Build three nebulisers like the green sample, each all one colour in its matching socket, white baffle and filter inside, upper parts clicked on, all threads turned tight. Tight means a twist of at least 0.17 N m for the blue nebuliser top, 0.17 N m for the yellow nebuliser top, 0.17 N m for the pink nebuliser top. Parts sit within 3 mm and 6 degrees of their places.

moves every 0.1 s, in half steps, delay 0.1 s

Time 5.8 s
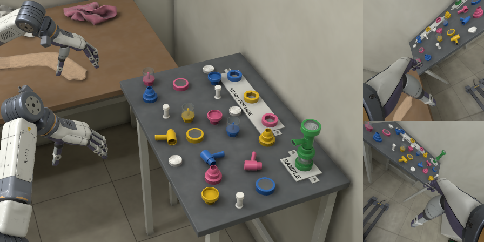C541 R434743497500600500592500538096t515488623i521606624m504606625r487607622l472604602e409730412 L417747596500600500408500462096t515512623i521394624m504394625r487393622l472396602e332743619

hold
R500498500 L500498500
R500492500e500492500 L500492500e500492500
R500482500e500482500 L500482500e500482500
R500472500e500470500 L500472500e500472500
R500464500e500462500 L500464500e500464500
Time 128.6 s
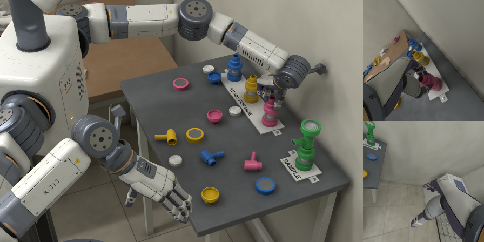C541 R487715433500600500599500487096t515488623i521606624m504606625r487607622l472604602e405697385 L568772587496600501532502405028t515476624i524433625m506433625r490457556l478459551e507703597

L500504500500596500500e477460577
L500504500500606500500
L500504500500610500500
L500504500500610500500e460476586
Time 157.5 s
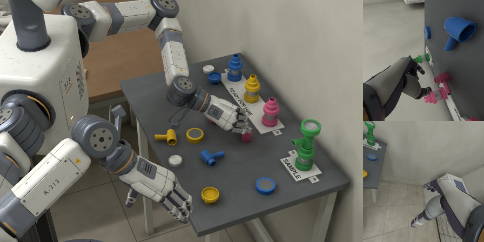C541 R487715433500600500599500487096t515488623i521606624m504606625r487607622l472604602e404697384 L542773562571561535456500590026t515482625i515424625m507457572r490459562l479461557e477718645

L479492481481546545500r500500502l500500502e485430526
L486494485487536534500r500500502e499438511
L491496488493528528500r500500502e514438496
L492498491495526525500l500499501
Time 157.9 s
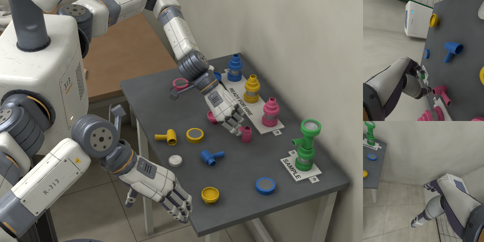C541 R487715433500600500599500487096t515488623i521606624m504606625r487607622l472604602e405697384 L538772557558581508484502599026t515482625i515424625m507457574r490459565l479462559e476705648

L490498490497524526500
L492498491497524526500m500500501
L493500489499524525500e524468479
L494500487500524523500e519502483
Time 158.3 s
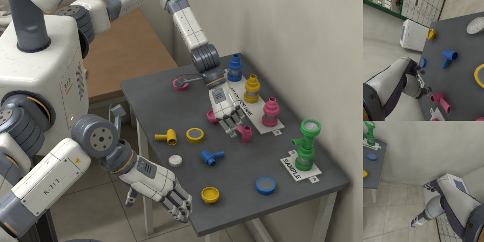C541 R487715433500600500599500487096t515488623i521606624m504606625r487607622l472604602e405697384 L536772555544590498500502600026t515482625i515424625m506457574r490459566l478461560e480695644

L489502487501524526500e516532488
L489502487501526526500e517540487
L488500484503530532500e528536472
L483502477510544543500
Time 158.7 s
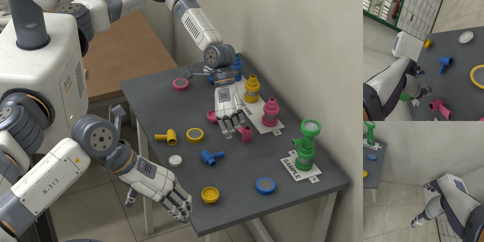C541 R487715433500600500599500487096t515488623i521606624m504606625r487607622l472604602e404697384 L533772552528596493516503599026t515482625i515424625m506457574r490459566l478461560e483701641

L479502467515556555500
L479504460522562559500
L475508458529564558500
L475510458537564551500e577516332
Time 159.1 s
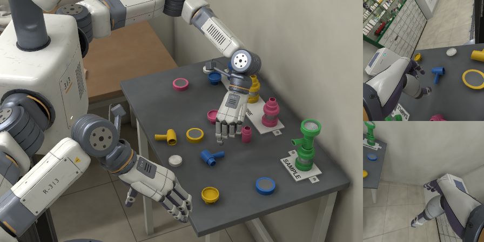C541 R487715433500600500599500487096t515488623i521606624m504606625r487607622l472604602e404697384 L529773547495600498546504589026t515482625i515424625m506457574r490459566l478461560e495705627

L473520459540562546500e561520321
L474528460543558541500e538526317
L475534467539548532500e518538340
L484534479527532518500
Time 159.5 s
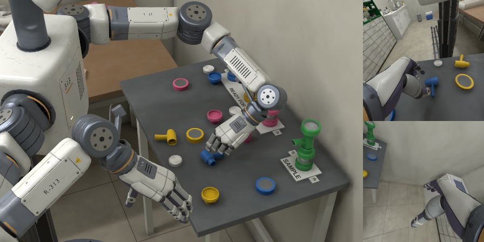C541 R487715433500600500599500487096t515488623i521606624m504606625r487607622l472604602e405697385 L522777540468588535580506560026t515482625i515424625m506457574r490459566l478461560e508711586

L491530492513516505500
L497518501
hold
hold
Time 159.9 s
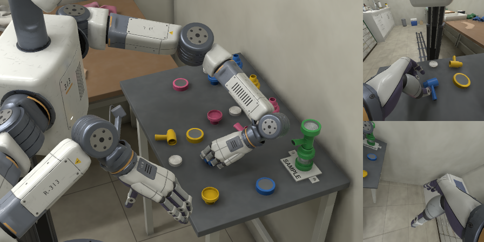C541 R487715433500600500599500487096t515488623i521606624m504606625r487607622l472604602e405697385 L520781538468583545585505552026t515482625i515424625m506457574r490459566l478461560e507714579

hold
hold
hold
hold
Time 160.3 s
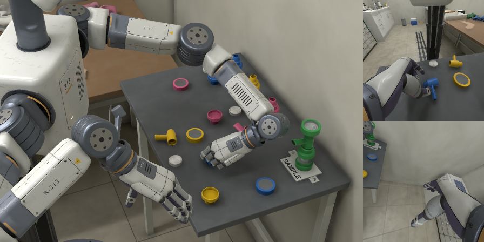C541 R487715433500600500599500487096t515488623i521606624m504606625r487607622l472604602e404697385 L520782538468583545585505552026t515482625i515424625m506457574r490459566l478461560e507714579

L500516500502500501500t500494500i500505500
L501532498
L501544498t500494500i500505500
L503540499t500495500i500505500
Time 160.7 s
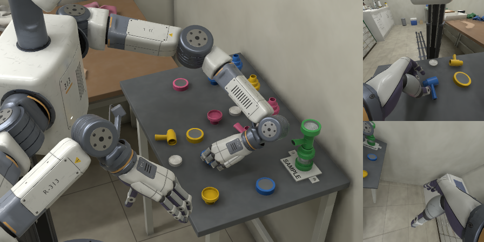C541 R487715433500600500599500487096t515488623i521606624m504606625r487607622l472604602e404697385 L521785538467582546585505552019t515477625i515429625m507457574r490459566l478461560e506718577

L500528500t500495500i500505500
Lt500495500i500505500
Lt500495500i500505500
L500496500t500495500i500505500
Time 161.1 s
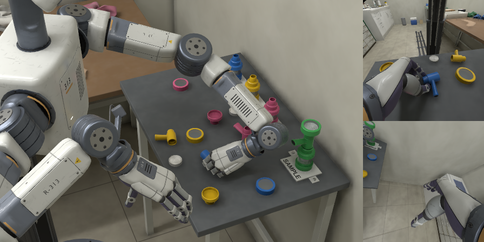C541 R487715433500600500599500487096t515488623i521606624m504606625r487607622l472604602e404697385 L521790538467582546585505552012t515472625i515433626m507457574r490459566l478461560e506720575

L502486501500498500500t500495500i500505500
L503476502496494495500t500496499i500504499m500500499
L505468507485478487500t501492497i501508497m500500498r500500498l501500498e508460578
L508466514472462477500t501489496i502511496m500500497r500500497e500450629
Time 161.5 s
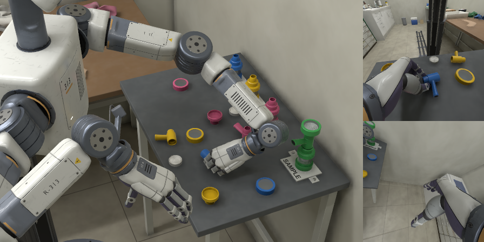C541 R487715433500600500599500487096t515488623i521606624m504606625r487607622l472604602e404697385 L521787538468584544584504554008t515470625i515436626m507457574r490459566l478461560e507717582

L510468522462448466500m500500497l501500497e484452668
L511472525458442457500t501488497m500500497r500500497e464462680
L514476524460438449500i501510497m500500497r500500497l501500497e445464676
L515478522466438446500m500500497e430470658
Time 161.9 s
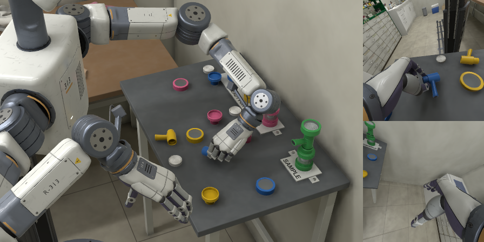C541 R488715433500600500599500487096t515488623i521606624m504606625r487607622l472604602e404697384 L523782541477596516565503576007t515469624i516437625m507457571r490459563l479461557e504710606

L513482521472438445500m500500497r500500497l500500498
L513484521477440443500m500500497l500500498
L510488515485454454500
Re501500498 L507492508491468467500m500500497r500499498l500499498e471462534
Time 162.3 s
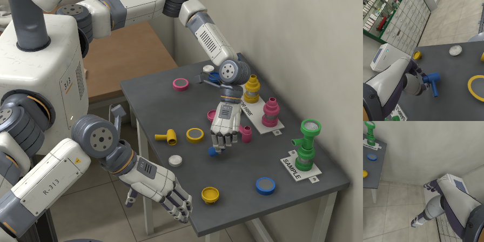C541 R487715433500600500599500487096t515488623i521606624m504606625r487607622l472604602e404697384 L528779545518598494526501597007t515469624i515437625m507457567r490460559l479461554e488703636

L506498506496474475500e487460515
L506498506498476476500e491464508
Re500500500 L504498505497478477500m500499498r499499498l500499499e488490514
Re498496499 L501498505498478476500e481528521
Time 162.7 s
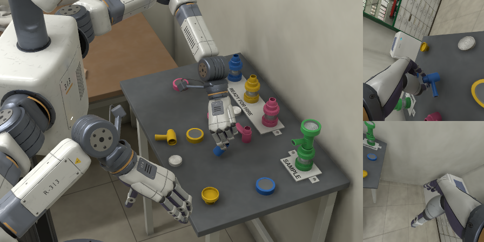C541 R487715433500600500599500487096t515488623i521606624m504606625r487607622l472604602e405697385 L530778546534594496510501599007t515469624i515437625m507457564r491459557l479460552e486697638

Re498494499 L504498505502476473500e473564526
L508502507502472471500
L514500508502470471500e472584516
L514502508504470468500
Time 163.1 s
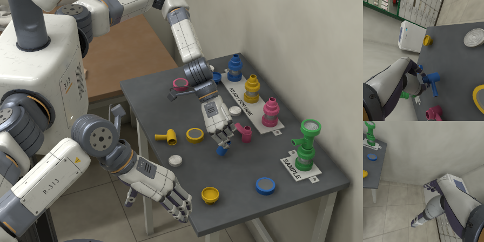C541 R487715433500600500599500487096t515488623i521606624m504606625r487607622l472604602e404697385 L531777547550587503494500600007t515469624i515437625m507456563r490458556l478459551e482706643

L515508511511462460500
L514514508511458456500
L511520504508466466500
L507522500505480480500
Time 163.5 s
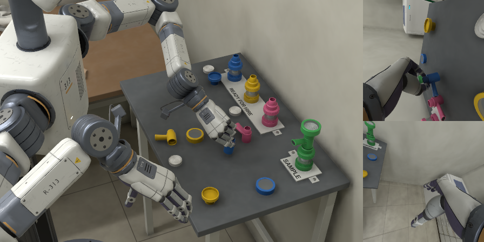C541 R487715433500600500599500487096t515488623i521606624m504606625r487607622l472604602e404697385 L534779550568570524467500594007t515469624i515437625m507456563r490458556l478459551e480725640

L503514499
L500506500
hold
hold
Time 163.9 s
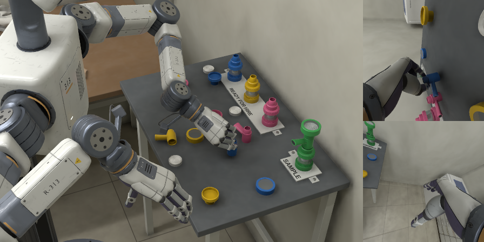C541 R487715433500600500599500487096t515488623i521606624m504606625r487607622l472604602e404697385 L535781550570565529461501592007t515469624i515437625m507456563r490458556l478459551e480728638

hold
L500502500503500499500
L500506500503500495500
L498508499505500491500
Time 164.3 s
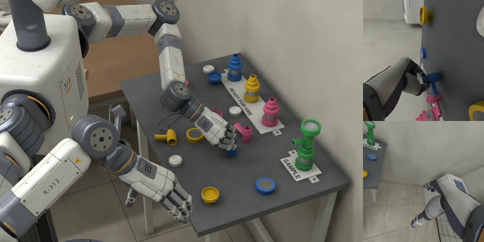C541 R487715433500600500599500487096t515488623i521606624m504606625r487607622l472604602e404697385 L535781550571564529462500592007t515469624i515437625m507456563r490458556l478459551e480728638

L500510500
L500510500
L500512500
L498512499
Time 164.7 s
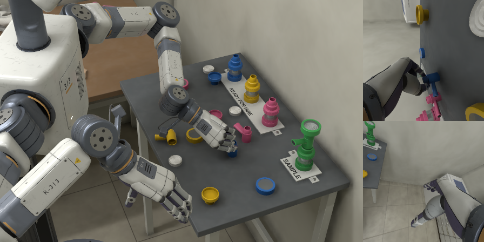C541 R487715433500600500599500487096t515488623i521606624m504606625r487607622l472604602e404697385 L535783550573562531461500592007t515469624i515437625m507456563r490458556l478459551e480730637

hold
L500500500
hold
hold
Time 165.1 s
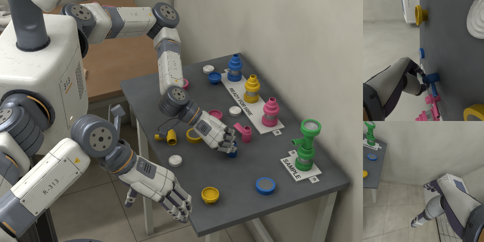C541 R487715433500600500599500487096t515488623i521606624m504606625r487607622l472604602e404697384 L535783550573562530461500592007t514469624i515437625m507456563r490458556l478459551e480730637

L500500500
hold
hold
Lt501494499i501506499r500499500
L500498500t500499500i500501500r500500499
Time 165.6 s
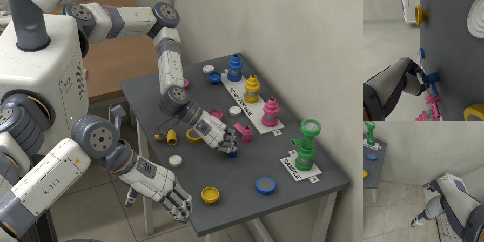C541 R487715433500600500599500487096t515488623i521606624m504606625r487607622l472604602e404697384 L535783550573562530462500592008t515469625i515437625m507456563r490458556l478459551e480730637

Lt500502500i500498500r500501500
L500496500t500504500i500496500r500501500
L500486500t500510500i500491500m500500502r500501502l500500502
L497472501500502500500t500512500i500489500m500501506r500499504
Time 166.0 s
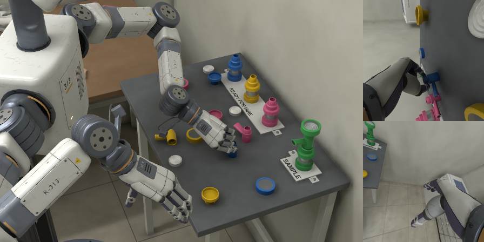C541 R487715433500600500599500487096t515488623i521606624m504606625r487607622l472604602e404697385 L535782550573562530462500592015t514474625i515432625m507456563r490459557l478459552e480730637

L486454508499512502500t500508500i500493500r500501505l500502505
L469444517499526506500m499500506l500501503
L451456529499548513500m499500506r500502504l500500503
L439474539501566519500t501500500r500501503l500500503
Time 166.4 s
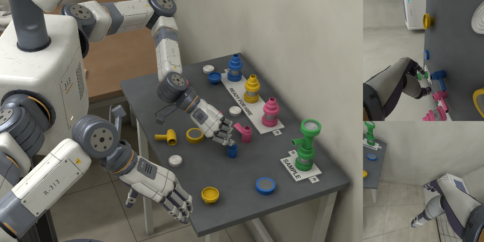C541 R488715433500600500599500487096t515488623i521606624m504606625r487607622l472604602e404697385 L530773552574565518478498598026t514482625i515425625m506456571r490460562l478460556e474720646

L446488534500562516500m500500503r500500502l501500502
L462492522498546512500r500500502
L474500513500534512500l501500501
L477502512501532510500r500500502e491444511
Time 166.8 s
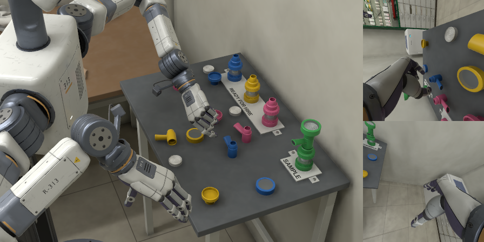C541 R487715433500600500599500487096t515488623i521606624m504606625r487607622l472604602e404697384 L520772557569572493513498599026t515482625i515425625m506457574r490461565l479460558e464707656

L476502514502532508500r500499501
L476500514502530508500l500501501
L481500512503524506500e512436491
L488500514504518505500
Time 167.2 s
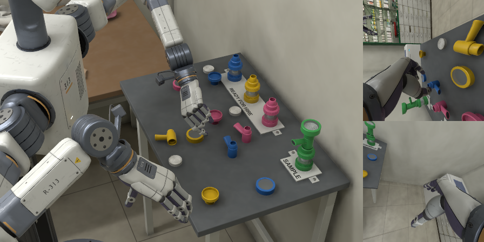C541 R487715433500600500599500487096t515488623i521606624m504606625r487607622l472604602e405697384 L516772559563575480532498595026t515482625i515425625m506457574r490460566l479461560e465694655

L488502509504516505500e503472495
L486500508502518504500e495494501
L484500507501520505500e484518512
L483500509501520505500e480524514
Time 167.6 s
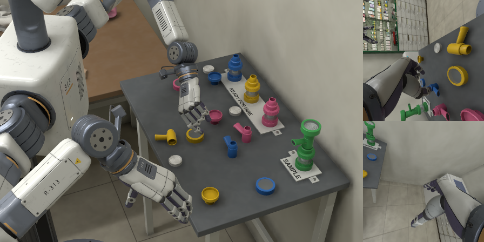C541 R487715433500600500599500487096t515488623i521606624m504606625r487607622l472604602e405697384 L513772560558577475543497590026t515482625i515425625m506457574r490460566l479461560e463693656

L485502510501520505500
L486502508502518504500
L482500508504524505500
L464500519509548508500e495518504
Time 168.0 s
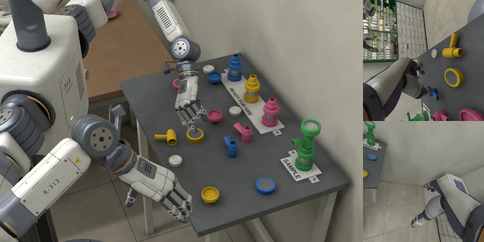C541 R487715433500600500599500487096t515488623i521606624m504606625r487607622l472604602e405697384 L510772562552579468556497583026t515482625i515425625m506457574r490460566l479461560e461696657

L445502531514570512500
L435506537518582513500
L434512534521584512500
L436524530521580507500e543506476
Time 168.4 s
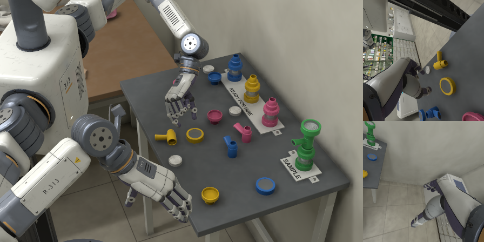C541 R487715433500600500599500487096t515488623i521606624m504606625r487607622l472604602e404697384 L497774568526586457589495545026t515482625i515425625m506457574r490460566l479461560e464698656

L446534527518568505500e542508475
L464538519512542502500
L481534510506520501500
L494522503
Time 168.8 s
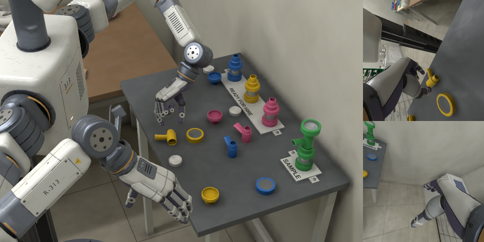C541 R487715433500600500599500487096t515488623i521606624m504606625r487607622l472604602e405697385 L488780572510590458599495513026t515482625i515425625m506457574r490460566l479461560e470699652

hold
hold
hold
hold
L502516501t500494500i500505500
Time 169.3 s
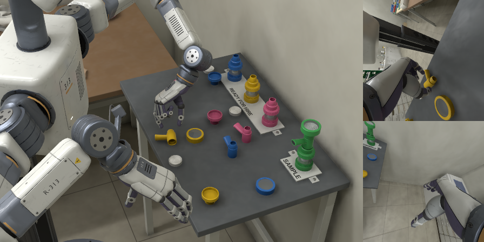C541 R487715433500600500599500487096t515488623i521606624m504606625r487607622l472604602e405697385 L488782572510590458599495513026t515482625i515425625m506457574r490460566l479461560e470700652

L502532504
L502542504t500494500i500505500
L502540501t500495500i500505500
L500526500t500495500i500505500
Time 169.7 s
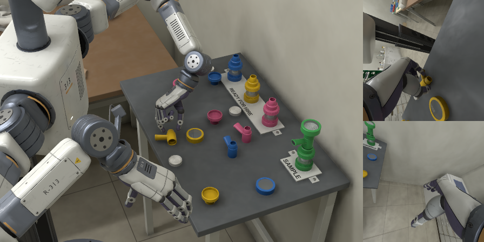C541 R487715433500600500599500487096t515488623i521606624m504606625r487607622l472604602e405697385 L489788572510590458599495513016t515475625i515430626m506457574r490460566l479461560e472702651

Lt500495500i500505500
Lt500495500i500505500
Lt500495500i500505500
L500490500502498501500t499494500i500506500e493504505
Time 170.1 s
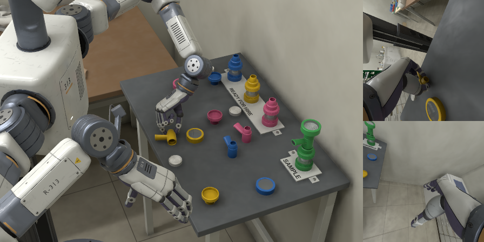C541 R487715433500600500599500487096t515488623i521606624m504606625r487607622l472604602e405697385 L489790572510590458599495513009t515470625i515435626m506457574r490460566l479461560e472703651

L500478500508494502500t500496499i500505499e493502505
L500472496525486505500t500492497i501509497m500500498r500500498l500499498e511490493
L501474489542476510500t501489496i502511496m500500497r500500497l501500497e538478473
L503476483557466517500m500500497l501499497e561472450
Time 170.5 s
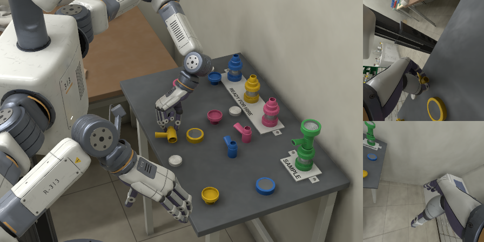C541 R487715433500600500599500487096t515488623i521606624m504606625r487607622l472604602e405697384 L489786572510595469598496519008t515469625i515437626m506456573r490460565l478461559e472703651

L504476481566462522500t502486496i502511497m500500497r500500497l501499497e573470436
L505478482567460527500m500500497r500500497e579468423
L508478482567460532500t501487497m500500497l500500498
L508484482562460536500m500500497r500500497l500500498
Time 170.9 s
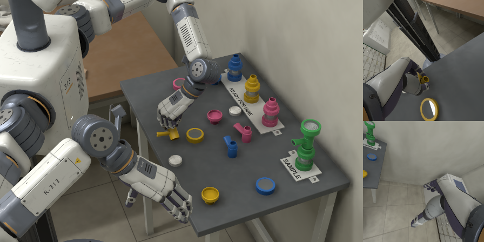C541 R488715433500600500599500487096t515488623i521606624m504606625r487607622l472604602e404696385 L489781570493598519590498544007t515468624i516436626m506456569r490460561l479460555e489696635

L509488480562458540500e557516417
Re503506499 L512488479559458543500i501512496m500500497r500499497l500499498e546536427
L513492477554460547500e532562440
Re497494501 L512502484547464547500m500500497l500499498e525564448
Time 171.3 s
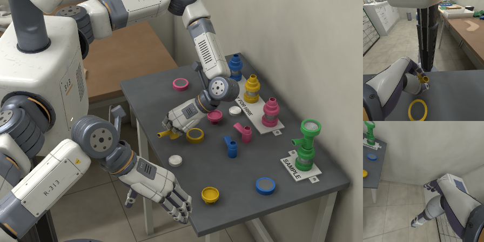C541 R488715433500600500599500487096t515488623i521606624m504606625r487607622l472604602e404696385 L490777567457577548574499567007t515468625i515437625m506456565r490459558l479459553e499702620

L506520490541468544500i502512497m500499498r500499499
L506524494528476532500
L505520496517486519500
Lr499499499
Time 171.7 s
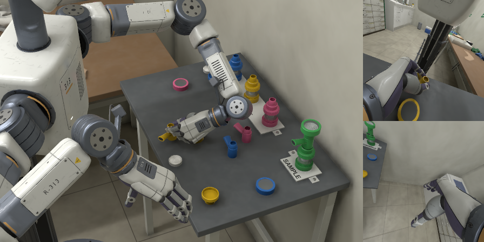C541 R488715433500600500599500487096t515488623i521606624m504606625r487607622l472604602e405697384 L490780566433553552562500579007t515468625i515436626m506455563r490458557l478458551e501712613

L497506501
hold
hold
hold
